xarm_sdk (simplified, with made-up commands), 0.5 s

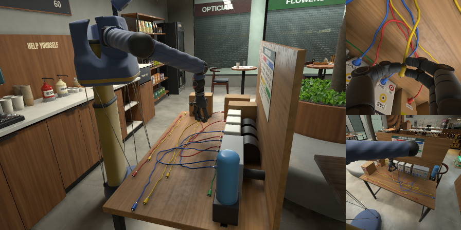R 662 -433 117, 6 2 -100, -46 89 -1, 6, tips 0 -15 157, 15 13 159, -15 13 161. Base. Camera 543 -1743 637, -5 94 -34, 100 4 -5
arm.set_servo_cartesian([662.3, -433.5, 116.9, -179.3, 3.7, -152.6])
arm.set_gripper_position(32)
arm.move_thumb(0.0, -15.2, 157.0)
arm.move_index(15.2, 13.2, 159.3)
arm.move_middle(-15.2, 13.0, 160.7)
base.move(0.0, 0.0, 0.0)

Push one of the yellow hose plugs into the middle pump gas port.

arm.set_servo_cartesian([699.2, -508.1, 131.3, -179.1, 3.9, -179.1])
arm.set_gripper_position(0)
arm.move_thumb(0.0, 2.7, 146.0)
arm.move_index(15.2, -1.3, 151.1)
arm.move_middle(-15.2, -5.9, 149.7)
base.move(0.0, -0.1, 0.0)
